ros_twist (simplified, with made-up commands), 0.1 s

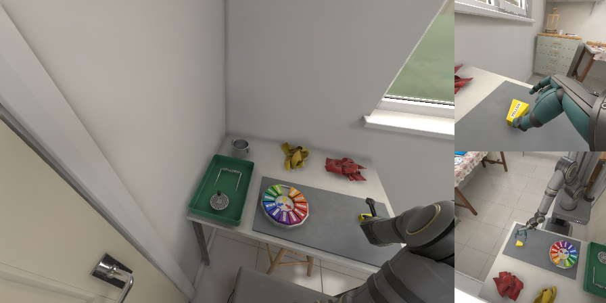R 469 -267 70, 65 2 -76, 3 -100 0, 39, tips 13 4 105, 12 74 105, 5 36 62. Base. Camera 18 182 705, 70 21 -69, 29 -96 0

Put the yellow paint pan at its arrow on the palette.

twist: {linear: {x: 0.047, y: 0.002, z: -0.071}, angular: {x: 0.00, y: 0.00, z: 0.00}}
gripper: {position: 0.034}
thumb: {thumb_x: 0.000, thumb_y: 0.000, thumb_z: 0.000}
index: {index_x: 0.000, index_y: -0.009, index_z: 0.000}
middle: {middle_x: 0.000, middle_y: 0.000, middle_z: 0.000}
cmd_vel: {linear: {x: 0.000, y: 0.000}, angular: {z: 0.00}}
